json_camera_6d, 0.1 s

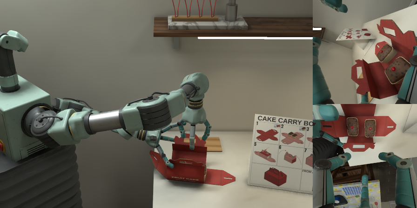R 143 137 1527, 1 88 48, 76 30 -57, 76, tips 0 -46 146, 40 23 147, -39 23 147. L 102 169 1669, 96 27 -5, -26 83 -49, 142, tips 0 105 131, 90 -52 133, -91 -53 132. Base. Camera 1102, 0 -88 -48
{"right": {"position": [0.143, 0.137, 1.527], "rotation": [0.647, -0.369, 0.667, 0.763, 0.304, -0.571], "gripper": 0.076, "thumb": [0.000, -0.046, 0.146], "index": [0.040, 0.023, 0.147], "middle": [-0.039, 0.023, 0.147]}, "left": {"position": [0.102, 0.169, 1.669], "rotation": [0.088, -0.489, -0.868, -0.256, 0.831, -0.494], "gripper": 0.142, "thumb": [0.000, 0.105, 0.131], "index": [0.090, -0.052, 0.133], "middle": [-0.091, -0.053, 0.132]}, "base": [0.000, 0.000, 0.000]}

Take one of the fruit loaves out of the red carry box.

{"right": {"position": [0.143, 0.137, 1.527], "rotation": [0.647, -0.369, 0.667, 0.763, 0.304, -0.571], "gripper": 0.076, "thumb": [0.000, -0.046, 0.146], "index": [0.040, 0.023, 0.147], "middle": [-0.040, 0.023, 0.147]}, "left": {"position": [0.098, 0.173, 1.669], "rotation": [0.097, -0.489, -0.867, -0.261, 0.828, -0.496], "gripper": 0.142, "thumb": [0.000, 0.093, 0.140], "index": [0.080, -0.046, 0.140], "middle": [-0.080, -0.047, 0.140]}, "base": [0.000, 0.000, 0.000]}
